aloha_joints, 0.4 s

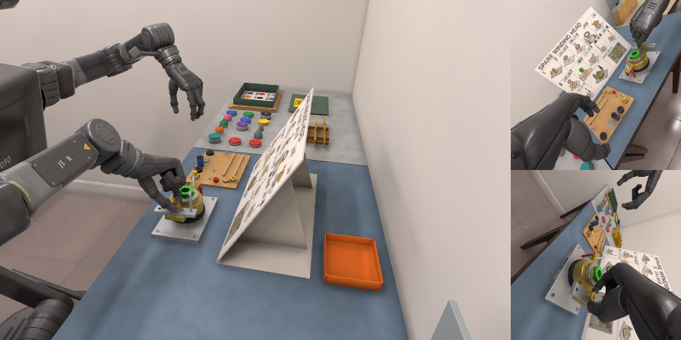R joints 108 47 -97 129 57 -54 14, 464 -75 84, 48 -14 -87, 31 95 2, 5, tips 14 32 124, 16 61 125, 7 45 63, -10 42 56, -22 42 51. L joints 92 76 -60 121 94 -75 11, 434 274 162, 0 0 -100, -81 58 0, 61, tips 15 -9 124, 24 -85 126, 6 -85 125, -10 -40 66, -21 -40 59. Torso joints 192. Base. Camera 619 -703 533, 2 87 -50, 100 -1 3
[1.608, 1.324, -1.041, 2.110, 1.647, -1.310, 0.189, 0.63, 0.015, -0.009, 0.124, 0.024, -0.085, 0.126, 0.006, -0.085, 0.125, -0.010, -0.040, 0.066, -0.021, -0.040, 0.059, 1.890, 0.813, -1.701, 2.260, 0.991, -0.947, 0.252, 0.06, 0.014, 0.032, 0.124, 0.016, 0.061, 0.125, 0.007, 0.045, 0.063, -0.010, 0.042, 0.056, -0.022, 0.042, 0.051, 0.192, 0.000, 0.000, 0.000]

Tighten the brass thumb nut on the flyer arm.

[1.605, 1.324, -1.043, 2.109, 1.645, -1.307, 0.187, 0.63, 0.015, -0.009, 0.124, 0.024, -0.085, 0.126, 0.006, -0.085, 0.125, -0.010, -0.040, 0.066, -0.022, -0.040, 0.059, 1.881, 0.614, -1.684, 2.259, 0.837, -1.380, 0.785, 0.00, 0.018, 0.046, 0.120, 0.018, 0.050, 0.121, 0.007, 0.045, 0.063, -0.011, 0.043, 0.056, -0.022, 0.042, 0.051, 0.193, 0.000, 0.000, 0.000]
